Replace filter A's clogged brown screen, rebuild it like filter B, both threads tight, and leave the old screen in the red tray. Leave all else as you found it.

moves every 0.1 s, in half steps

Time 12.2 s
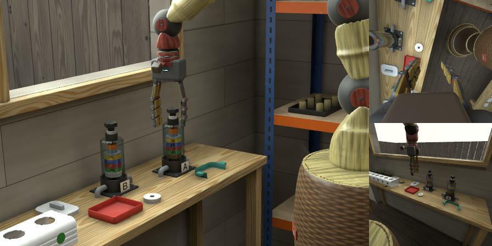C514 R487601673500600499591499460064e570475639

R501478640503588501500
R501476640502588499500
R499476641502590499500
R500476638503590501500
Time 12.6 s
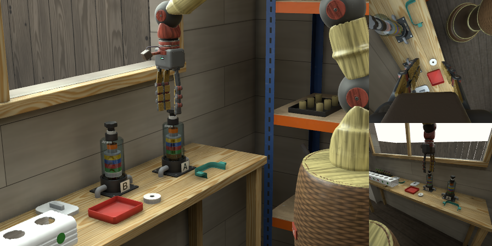C514 R487597701500600498551498414064e567478650

R500476638504588500500
R502476637503584498500
R501476635502578499500
R499478629503562501500
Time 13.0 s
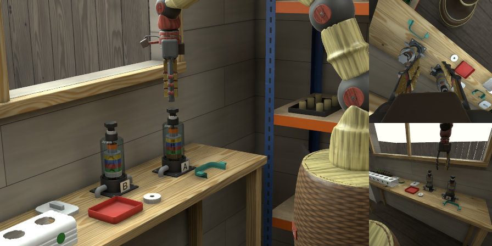C514 R487593729500600498497498400064e563485664

R500480619503544501500
R501482593503524501500
R502486564503512501500
R503490531
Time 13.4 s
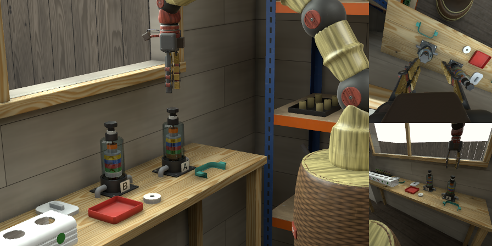C514 R487591747500600499481499402064e560492675

hold
hold
R501496497
hold
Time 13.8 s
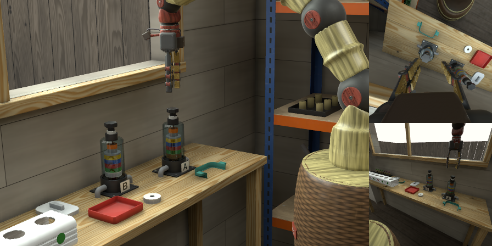C514 R486590747500600500481500402064e560493675

hold
hold
hold
hold
R504492495
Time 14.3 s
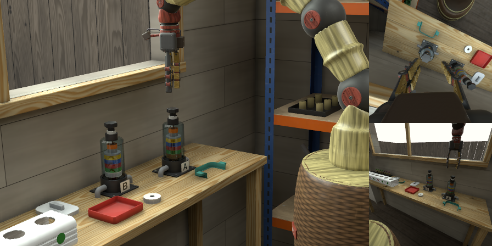C514 R486590747500600500481500402064e559493676

R504492495
R504492495
hold
hold
hold
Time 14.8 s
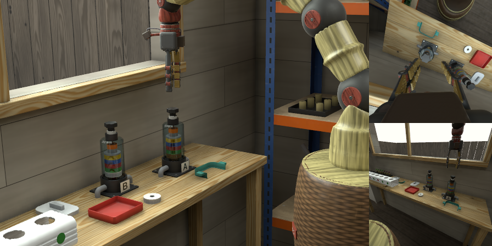C514 R487590747500600500481500402064e560492675

R504516502500496500490
R506534510500490500500
R507550519500486500500
R507552524500482500500
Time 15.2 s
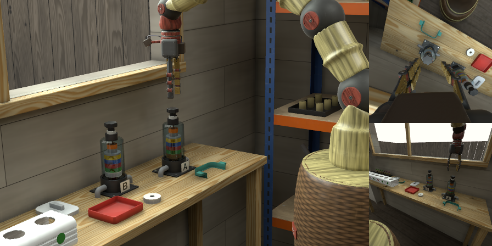C514 R487597750500600499488499401060e559495678

R508556516500486500500
R506558506
R502550499
R502542496
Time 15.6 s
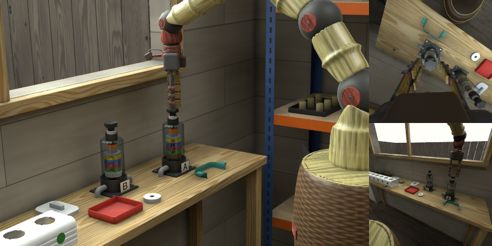C514 R488609752500600499493499400054e557500681

R502522499
R503506498
R502494499
hold
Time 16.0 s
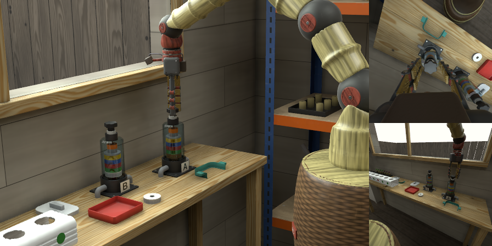C514 R488611752500600499493499400054e556501682

hold
hold
hold
R502496499
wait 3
R500496500500504500474
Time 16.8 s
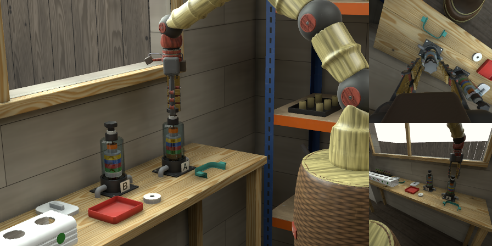C514 R488611752500600499493499400054e556501682

R497498499
R497498499501492502500
R501496497501474502500
R503494498500452500500
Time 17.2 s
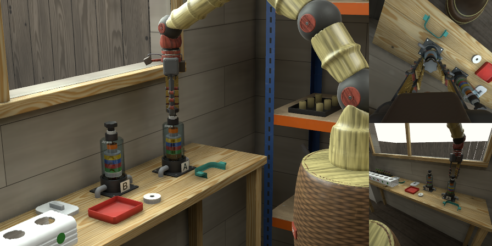C514 R487612752500600499503499400038e556501682

R504494500502434499500
R504494500502410499500
R504494500500392500500
R503494501500382500500
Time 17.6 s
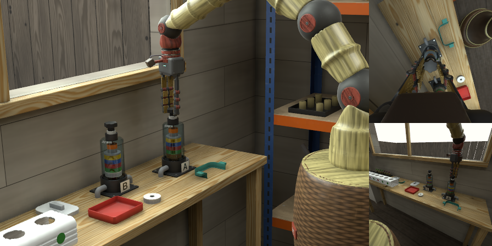C514 R487612752500600499562499421037e556501682

R504494502500380500500
R504494502502380499500
R504494502502380499500
R502494503502380499500
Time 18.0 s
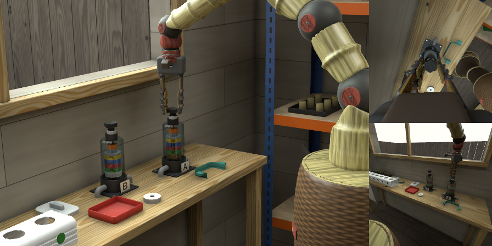C514 R487612752500600499600500492037e556502682

R502494503502380499500
R502494503503380501500
R502494503503380501500
R501494502503380501500
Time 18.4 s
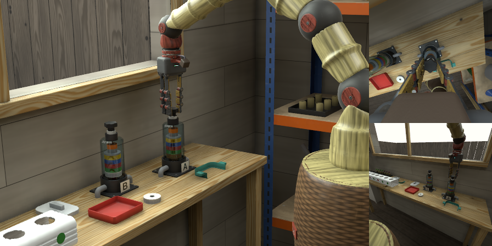C514 R487612752500600499573501568037e556502682

R501494502503380501500
R499494503503380501500
R499494503503380501500
R499494503503380501500
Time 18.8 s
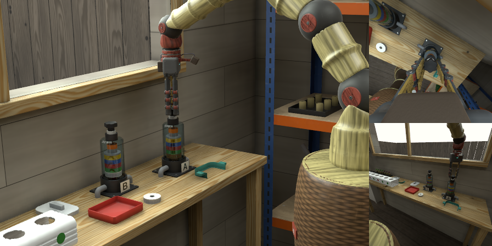C514 R487612752500600499499501600037e556502682

R500494500503380501500
R500494500503380501500
R500494500501380502500
R500494500501380502500
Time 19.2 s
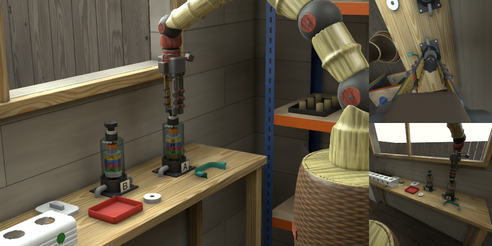C514 R487612752500600499426501567037e556502682

R500494500501380502500
R502494499501380502500
R501494497501380502500
R501494497501380502500
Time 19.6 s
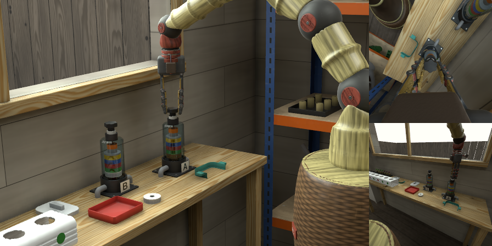C514 R487612752500600499400500491037e556502682

R502494499501388502500
R502494499501426502500
R503494498501468502500
hold
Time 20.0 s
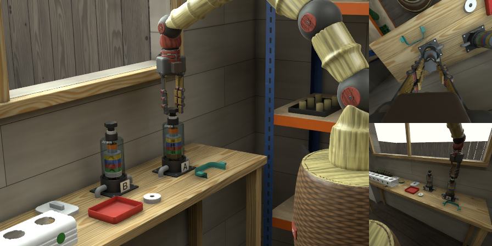C514 R487612752500600500414500449037e556502682

hold
R503494498500500500512
hold
hold
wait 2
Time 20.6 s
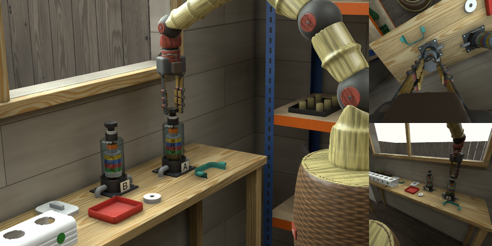C514 R487611752500600500414500449039e556502682

hold
hold
hold
R501498497
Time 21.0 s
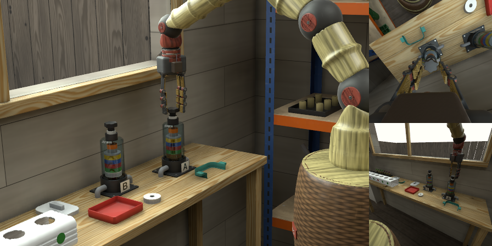C514 R487611752500600500414500449049e556502682

hold
R503496498501508502500
R503496498501550502500
R502496496500594500500
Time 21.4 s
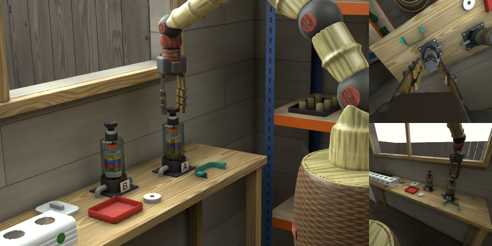C514 R487611752500600500408500460049e556501682

R501496497500620500500
R501496497500624500500
R502496499500626500500
R503496498500626500500
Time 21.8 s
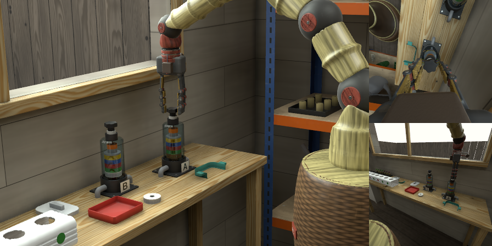C514 R487611752500600500409500542049e556502682

R503496498501626502500
R502496496501626502500
R502496496501626502500
R502496499498624501500
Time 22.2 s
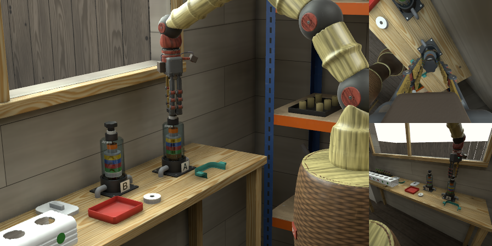C514 R487611752500600500475500597049e556502682

R502496499498624501500
R502496499500626500500
R502496496500626500500
R502496496500626500500
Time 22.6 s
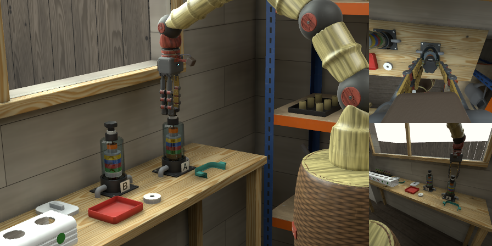C514 R487611752500600500558500582049e556502682

R503496498501624502500
R503496498501624502500
R503496498498626501500
R502496496498626501500
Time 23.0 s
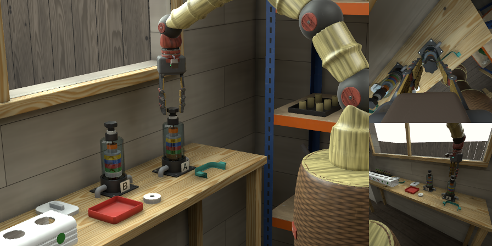C514 R487611752500600500600500509049e556502682

R503496498500626500500
R502496496500624500500
R502496496501626502500
R502496496501626502500
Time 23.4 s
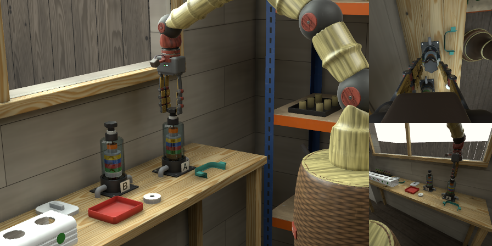C514 R487611752500600500571500429049e556502682

R503496498500626500500
R502496499500616500500
R502496499500576500500
R501496497501532502500
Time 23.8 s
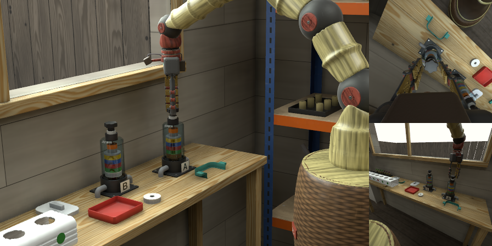C514 R487611752501600500503500400049e556502682

Re492500510
hold
R503496498
hold
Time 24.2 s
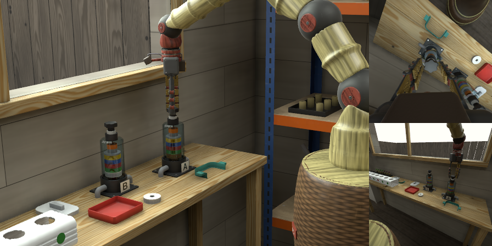C514 R487611752500600500500500400049e556501682

R503496498500500500478
hold
hold
hold
hold
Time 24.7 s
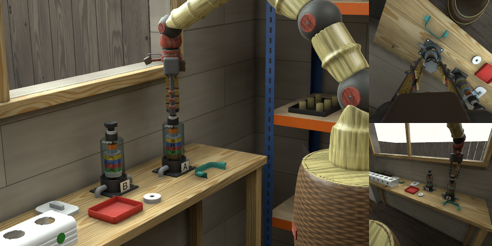C514 R487611752500600500500500400040e556501682

hold
hold
hold
hold
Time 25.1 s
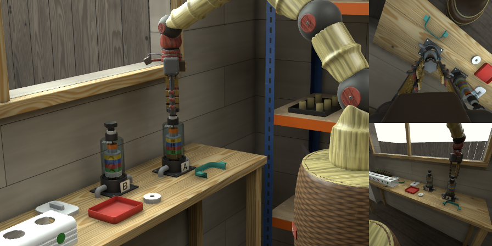C514 R487611752500600500500500400037e556502682

hold
R502496499500474500500
R502494499500428500500
R502494499500390500500
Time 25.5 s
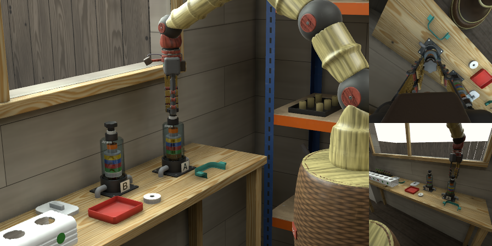C514 R487611752500600500521500402037e556501682

R503494501500374500500
R503494501500372500500
R503494501502374499500
R503494501502374499500
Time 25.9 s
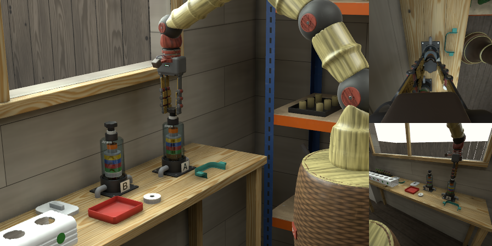C514 R487611752500600499588500452037e556501682

R503494501502374499500
R503494501502372499500
R503494501502372499500
R503494501502372499500
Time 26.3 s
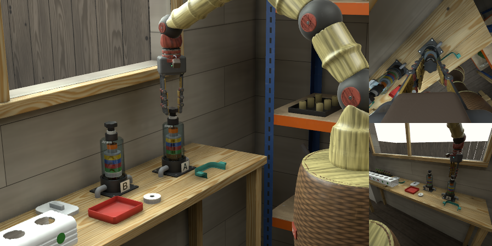C514 R487611752500600499593501537037e556501682

R503494501502374499500
R503494501502374499500
R502494499503374501500
R502494499503372501500
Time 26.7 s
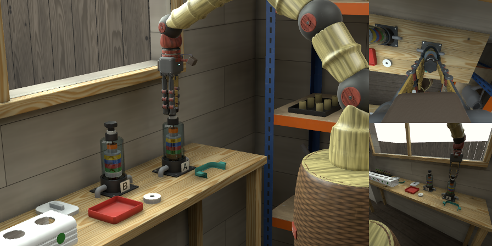C514 R487611752500600499532501595037e556502682

R502494499503372501500
R502494499503374501500
R502494499503376501500
R502494499503374501500
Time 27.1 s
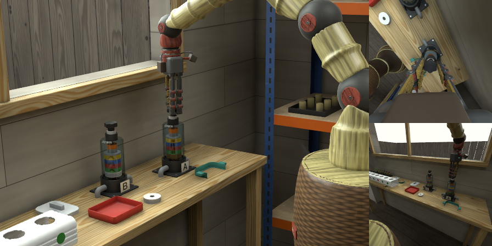C514 R487611752500600499447501585037e556502682

R502494499503374501500
R502494499503374501500
R502494499501374502500
R502494499501374502500
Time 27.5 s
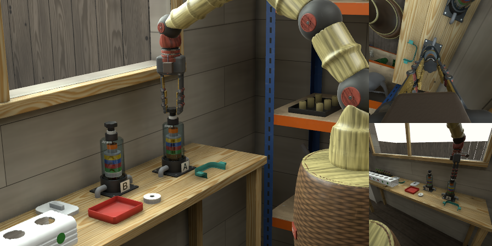C514 R487611752501600499401501514037e555502682

R502494499501374502500
R502494499501400502500
R502494499501448502500
hold
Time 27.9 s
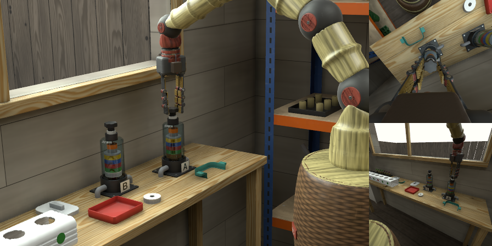C514 R487611752501600500413501450037e556502682

hold
R502494499501500502512
hold
hold
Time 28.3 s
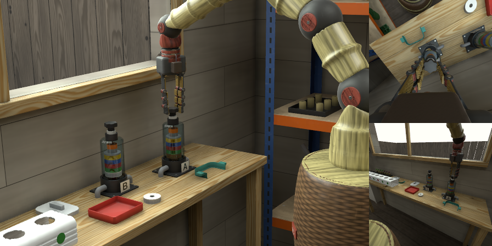C514 R487611752501600500414501449038e556502682

Re492502510
hold
hold
hold
R503496498
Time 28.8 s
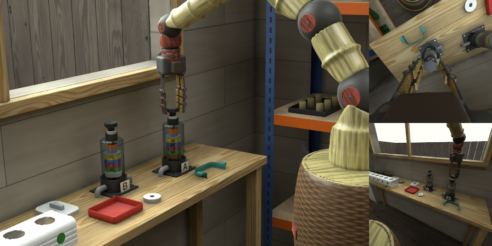C514 R487611752500600500414500450049e556501682

R503496498500508500500
R503496498498548501500
R502496496498594501500
R502496496500620500500
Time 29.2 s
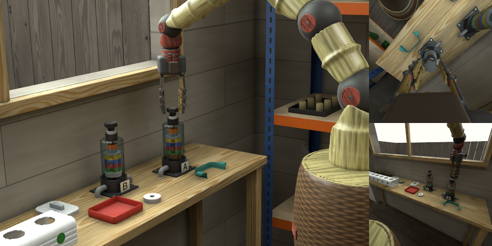C514 R487611752500600499401500489049e556501682

R502496496500624500500
R501496497501626502500
R502496499501626502500
R503496498500626500500
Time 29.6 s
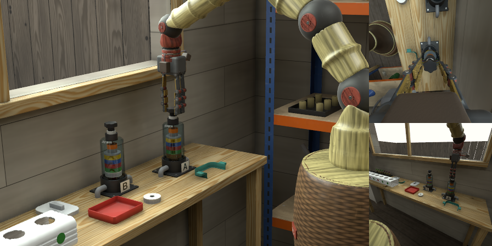C514 R487611752500600500428500569049e556501682

R503496498500624500500
R503498498500626500500
R501496497500626500500
R502496496498626501500
